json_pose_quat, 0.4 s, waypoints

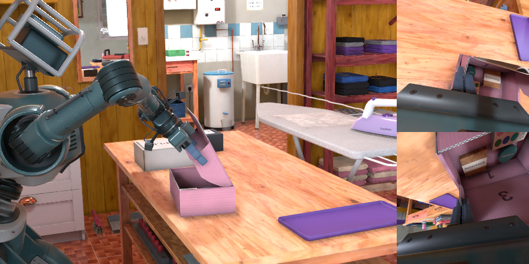R 496 -117 161, 66 -2 -75, 7 100 3, 2. L 499 102 163, 66 2 -75, 5 -100 2, 2. Base. Camera 243 -1706 577, 15 97 -20, 99 -16 -3
{"right": {"position": [0.496, -0.117, 0.161], "rotation": [0.353, 0.038, 0.935, 0.004], "gripper": 0.002}, "left": {"position": [0.499, 0.102, 0.163], "rotation": [0.002, 0.935, 0.027, 0.354], "gripper": 0.002}, "base": [0.000, 0.000, 0.000]}

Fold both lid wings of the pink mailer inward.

{"right": {"position": [0.476, -0.118, 0.133], "rotation": [0.473, 0.007, 0.881, -0.003], "gripper": 0.001}, "left": {"position": [0.480, 0.103, 0.134], "rotation": [0.005, 0.880, -0.001, 0.476], "gripper": 0.000}, "base": [0.000, 0.000, -0.001]}
